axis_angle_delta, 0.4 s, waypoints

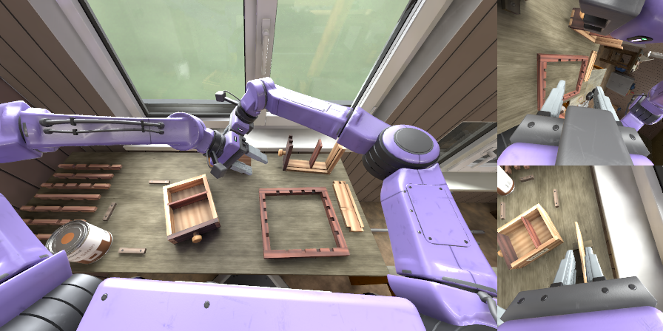R 551 114 169, -3 57 -82, 100 4 -1, 22. L 421 1 202, 10 -76 -64, 9 -64 77, 56. Base. Head 3 53. Camera 124 4 584, 61 3 -79, 6 -100 0

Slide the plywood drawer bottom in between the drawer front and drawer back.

right position: 0.0 0.6 -2.5; rotation: 0.52 -0.69 -0.50 0.1
left position: 0.0 0.0 0.0
base: 0.0 0.0 0.0
head: 0.3 0.0
